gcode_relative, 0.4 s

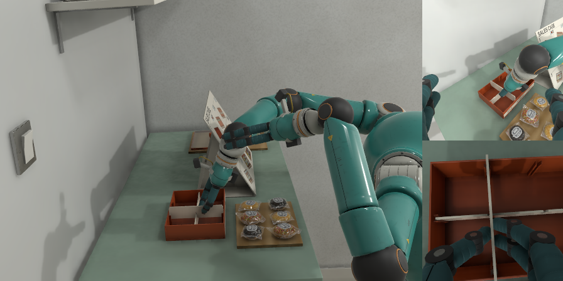R 578 164 58, 43 6 -90, 24 -97 5, 0, tips 0 -8 145, 12 7 146, -12 7 146. L 404 302 313, 83 -42 -35, -49 -86 -14, 126, tips 0 75 145, 12 -74 147, -12 -74 147. Base. Camera 142 1418 671, 29 -91 -30, -96 -29 -6

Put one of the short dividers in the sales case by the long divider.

T1 G91 G1 X0.6 Y0.1 Z-9.6 A0.0 B0.0 C0.0 S0.5
